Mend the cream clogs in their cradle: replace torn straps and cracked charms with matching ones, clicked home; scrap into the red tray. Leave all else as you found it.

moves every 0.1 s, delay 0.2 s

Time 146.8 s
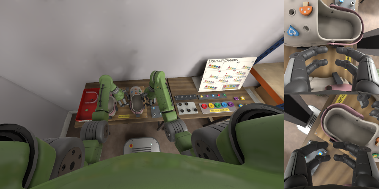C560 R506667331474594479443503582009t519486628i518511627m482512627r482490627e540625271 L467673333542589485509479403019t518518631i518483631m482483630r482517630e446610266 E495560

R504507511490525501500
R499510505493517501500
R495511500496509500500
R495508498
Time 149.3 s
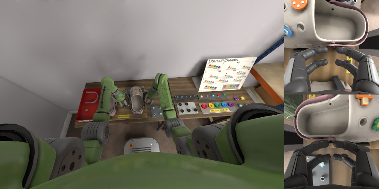C560 R505677336462590478491521597010t519486631i518512631m482510631r482490631e542633275 L468677333542589485509479403019t518518631i518483631m482483630r482517630e446612265 E495560

Rt500505498i500493498m500496497r500504497 Lt500494500i500505500m500505500r500495500
Rt500506500i500496500m500497499r500503499
Rt500502499i500498499m500497499r500503499 Lt500496500i500505500m500505500r500495500
Rt500503498i500494496m500495497r500505497 Lt500502500i500501500m500505500r500495500
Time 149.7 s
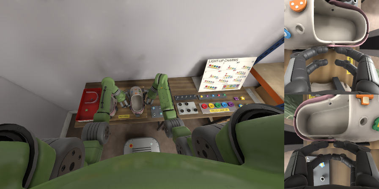C560 R505677336462590478491521597010t519486630i518512631m482507630r482493630e542633275 L469677333542589485509480403015t518515631i518485631m482484630r482515630e446612265 E495560

Rt500504497i500493495m500493496r500507496 Lm500505500r500495500
Rt500505497i500492495 Li500500499m500505500r500495500
Ri500492496m500493497r500507497 Lm500505500r500495500
Lt500499500i500501500m500501500r500499500
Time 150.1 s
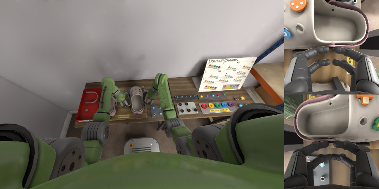C560 R505677336462590478491521597009t519487631i518512631m482506630r482494630e542633275 L469677333542589485509480403012t518515631i518487631m482491630r482509630e446612265 E495560

Ri500493496 Lt500496498i500505498m500503498r500497498
Lt500494497i500508496m500506496r500494496
Lt500495498i500507497m500505497r500495497
hold
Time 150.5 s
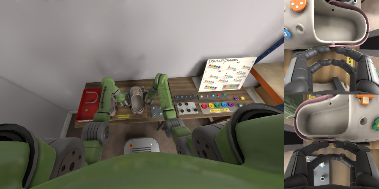C560 R505677336462590478491521597009t519487631i518512631m482506631r482494631e542633275 L469677333542589485509480403010t518514630i518487631m482493630r482507630e446612265 E495560

R502499499 L498499499
R505499499 L496500499
R508500500 L493500498i500508496
R511500501 L491499498
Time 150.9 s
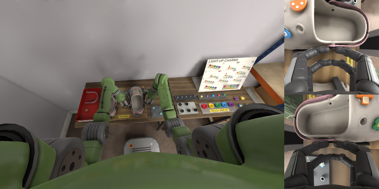C560 R506677336462590478491521597009t519487631i518512631m482506631r482494631e542633275 L469677333542589485509480403010t518513631i518487631m482494630r482506630e446612265 E495560

R513500505503500498500 L489499498502501502500
R516500511506500495500 L488500498504501505500r500495497
R519502519511499490500 L489503499508502511500m500505497
R520505525515499486500 L490507499510503516500
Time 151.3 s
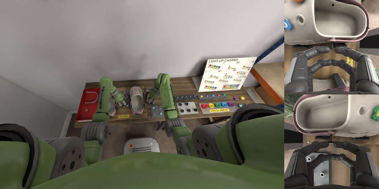C560 R511678338463591480491518598009t519487631i518512631m482506631r482494631e543633275 L464677332541590487509481402010t518513631i518488631m482494630r482506630e445612263 E495560

R518513525514499483500 L491512500509503519500
R514521522510500483500 L493516501507502519500
R508522516505500486500 L495515502505501516500
R504517510503500490500 L497511502503500511500
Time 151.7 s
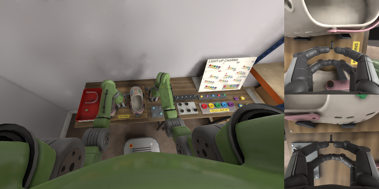C560 R519682349482598496492502600009t519487631i518512631m482506631r482494631e541634276 L459681333519598497508495400010t518513631i518488631m482494629r482506630e448616258 E495560

R501509504501500494500 L498505501502500506500
L500501499
hold
R500499498
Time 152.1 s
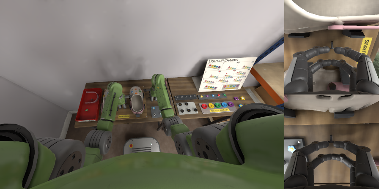C560 R521688352495600499492501600009t519487631i518512631m482506631r482494631e540634277 L458685334505600501508500400010t518513631i518488631m482494629r482506630e449617256 E495560

hold
hold
R500500500
L499500500
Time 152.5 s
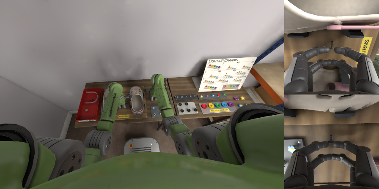C560 R521688352495600499492500600009t519487631i518512631m482506631r482494631e540634278 L458685334505600501508501400010t518513631i518488631m482494629r482506630e449617256 E495560

hold
R499499499
hold
hold
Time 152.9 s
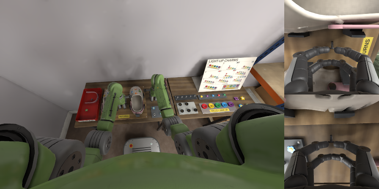C560 R521688352495600499492501600009t519487631i518512631m482506631r482494631e540634278 L458686334505600501508500400010t518513631i518488631m482494629r482506630e449617256 E495560

R500502499t499507496i500489494m500490494r500510494 L500502499t500493497i500511494m500508496r500492496
R501505499501500500500t499509495i500488493m500488493r500512493 L501505498t500492495i500513492m500509494r500491494
R501507499i500487493 L501507498t500491495i500514492m500510494r500490494
R500508499t500507497i500490495m500491495r500509495 L501508498t500493497i500511495m500508496r500492496
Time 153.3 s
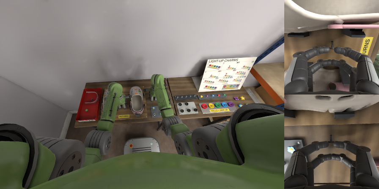C560 R521688352495600499492501600009t519487631i518512631m482506631r482494631e540634278 L458686334505600501508500400010t518513631i518488631m482494629r482506630e449618256 E495560

R500506499t500502498i500496498m500497498r500503498 L500506499499500500500t500498499i500504499m500503499r500497499
Rt500499500i500501500m500501500r500499500 Lt500501500i500499500m500499500r500501500
Rt500498500 L500499500t500502500
R500497499t501500500i500501500 L500496499t500500499i500500499m500500499r500500499
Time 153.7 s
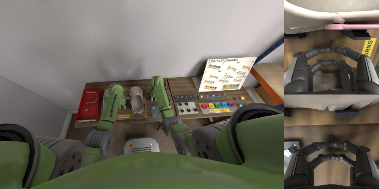C560 R521692352495600500492500600009t518487631i518512631m482506631r482494631e540634277 L458689333505600500508500400009t518513632i518488631m482494630r482506630e449618257 E495560

R501489500500499500500t501497500i500503500m500505500r500495500 L500487499t500501500i500498500m500497500r500503500
R501481501500498500500t500498500m500506500r500494500 L500480498500502500500t500501499i500497499m500494500r500506500
R504478506501494500500t500493500i500508500m500511500r500489500 L501476499500506500500t500507500i500492500m500489501r500511501
R508479512501489500500t500489500i500512500m500514500r500486500 L501476498500510500500t500512500i500487500m500485501r500515501
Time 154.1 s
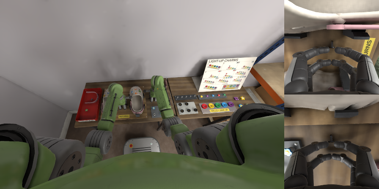C560 R521689353495600500492500600013t519485631i518514631m482509631r482491631e540634277 L458686334505600500508500400012t518514631i518487631m482492630r482508630e449617256 E495560

R512482518501483499500t500485501i500516500m500517500r500483500 L500477499499514500500t500516501i500483500m500482501r500518501
R515485522501479499500t500485505i500518507m500519504r500481504 L500480498498517500500t500516505i500482507m500481505r500519505
R516487524501478499500t500485512i500519515m500519512r500481512 L500480499498518500500t500515511i500481514m500481512r500519512
R516486525501478499500t500483513i500519514m500515513r500485513 L500481498499518500500t501516514i500482515m500484514r500516514
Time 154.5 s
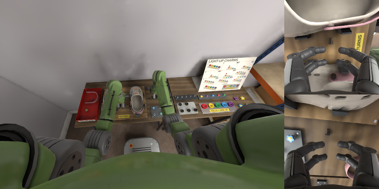C560 R525681359495600500473498596039t519472632i518527631m482524631r482475631e540630284 L458676333505600499491499400039t518528632i518473631m482475631r482525631e449614258 E495560

R515486524501477499500t500482510i500518509m500519511r500481511 L501482497499517500500t501516510i500482509m500481511r500519511
R516487523501477499500t500482504i500517502m500518505r500482505 L503483497499516500500t500517504i500483503m500482505r500519505
R516487524501477499500t500482501i500518500m500520502r500480502 L506485497499515500500t500519501i500482501m500481502r500519502
R516486525501478499500t500485500i500514500m500516501r500484501 L508489497498515499500t500516500i500486500m500485500r500515500
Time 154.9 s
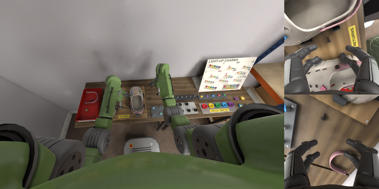C560 R530676368496600500447498585079t519453645i518548646m482544644r482456644e541625292 L458670332504600496469498405078t518546645i518452646m482455645r482545645e449612258 E495560

R515486524501478499500t500492500i500508500m500510500r500490500 L511491498498514499500t500509500i500492500
R515487524501478499500t500497500i500502500 L511492498499513499500
R515487524501477499500 L512492497499513500500
R515487523501477499500 L513493496499513499500
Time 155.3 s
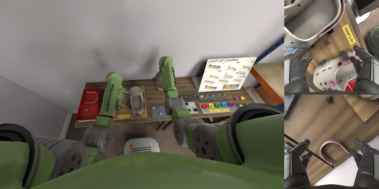C560 R538671379497600500420498560116t519434647i518567646m482566647r482434647e543616304 L462664332504600493447496415115t518566647i518435647m482435647r482565647e450609260 E495560

R515490520502479499500 L516496494498515499500e504500505
R513496515501480499500 L519494492498516499500e504500505
R509505508501482499500 L515491495498515499500e504498507
R504513504501483499500 L512492497498514499500
